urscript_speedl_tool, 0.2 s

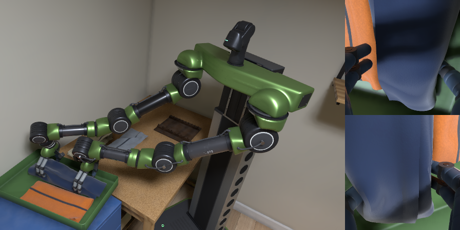R -498 900 818, -10 96 -26, -35 -28 -89, 59, tips 0 -40 145, 12 36 147, -12 37 147. L -302 899 755, -17 96 -23, 36 28 89, 84, tips 0 51 146, 12 -50 147, -12 -50 147. Base. Camera 939, 7 52 85, 99 -13 0

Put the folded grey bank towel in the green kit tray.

speedl(in_tool([-0.001, 0.002, -0.017, 0.00, 0.00, 0.00]), a=5) # right
rq_move(59) # right
set_thumb([0.000, -0.101, 0.005]) # right
set_index([0.000, 0.111, 0.005]) # right
set_middle([0.000, 0.106, 0.005]) # right
speedl(in_tool([-0.001, 0.000, -0.017, 0.00, 0.00, 0.00]), a=5) # left
rq_move(28) # left
set_thumb([0.000, 0.035, 0.000]) # left
set_index([0.000, -0.040, 0.000]) # left
set_middle([0.000, -0.035, 0.000]) # left
set_base([0.000, 0.000, 0.00])
